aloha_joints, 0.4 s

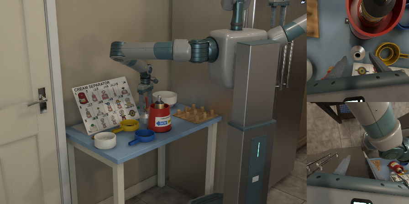R joints 51 135 2 131 154 -108 31, 132 -396 619, 0 0 -100, 0 100 0, 60. L joints 88 47 -118 107 -101 63 -86, 545 282 86, -1 1 -100, -50 86 1, 89. Torso joints 787. Base. Camera -1439 1388 883, 82 -48 -32, -51 -86 0
[1.541, 0.813, -2.066, 1.873, -1.761, 1.095, -1.503, 0.69, 0.894, 2.347, 0.037, 2.293, 2.690, -1.884, 0.543, 0.47, 0.787, 0.000, 0.000, 0.000]

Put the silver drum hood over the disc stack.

[1.464, 0.772, -2.098, 1.796, -1.810, 1.017, -1.502, 0.69, 0.891, 2.350, 0.041, 2.286, 2.692, -1.887, 0.540, 0.47, 0.785, 0.000, 0.000, 0.000]
